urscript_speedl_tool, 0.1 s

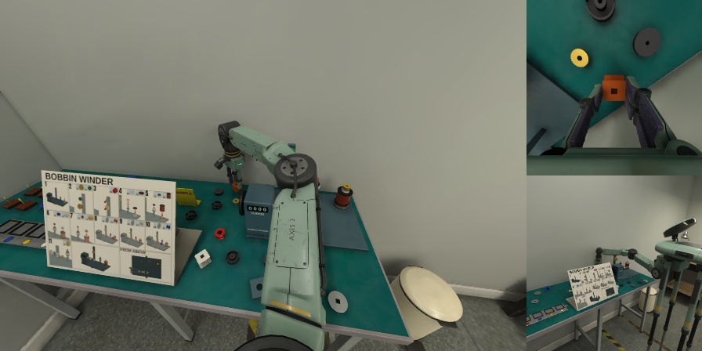R -123 494 632, 0 100 2, -66 -1 76, 35. Base. Camera 553, 0 58 81, 100 0 0

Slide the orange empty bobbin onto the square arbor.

speedl(in_tool([-0.011, -0.075, -0.189, -0.03, 0.09, 0.05]), a=5)
rq_move(191)
set_base([0.000, 0.000, 0.00])
